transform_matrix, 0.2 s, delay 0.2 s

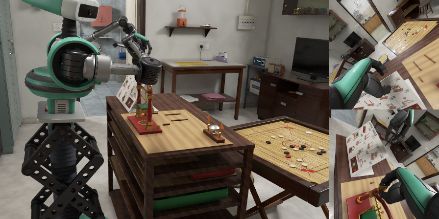R 397 220 271, 6 5 -100, 72 69 8, 8, tips 15 34 124, 23 58 126, 6 56 125, -10 43 56, -22 42 51. L 474 399 356, 8 -1 -100, -100 0 -8, 36, tips 15 -21 124, 24 -73 126, 7 -72 125, -10 -40 66, -21 -39 60. Base. Camera -61 -1365 563, 35 89 -29, 94 -35 3
right matrix: -0.692 0.719 0.064 0.397 0.721 0.691 0.050 0.220 -0.008 0.081 -0.997 0.271; gripper: 0.008; thumb: 0.015 0.034 0.124; index: 0.023 0.058 0.126; middle: 0.006 0.056 0.125; ring: -0.010 0.043 0.056; little: -0.022 0.042 0.051
left matrix: 0.002 -0.997 0.076 0.474 -1.000 -0.002 -0.005 0.399 0.005 -0.076 -0.997 0.356; gripper: 0.036; thumb: 0.015 -0.021 0.124; index: 0.024 -0.073 0.126; middle: 0.007 -0.072 0.125; ring: -0.010 -0.040 0.066; little: -0.021 -0.039 0.060
base: 0.000 0.000 0.000

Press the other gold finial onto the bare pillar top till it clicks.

right matrix: -0.693 0.718 0.066 0.397 0.721 0.691 0.057 0.220 -0.005 0.087 -0.996 0.260; gripper: 0.000; thumb: 0.016 0.048 0.119; index: 0.022 0.049 0.122; middle: 0.006 0.048 0.121; little: -0.021 0.041 0.051
left matrix: 0.002 -0.997 0.076 0.474 -1.000 -0.002 -0.005 0.398 0.005 -0.076 -0.997 0.356; middle: 0.006 -0.072 0.125; little: -0.021 -0.039 0.059
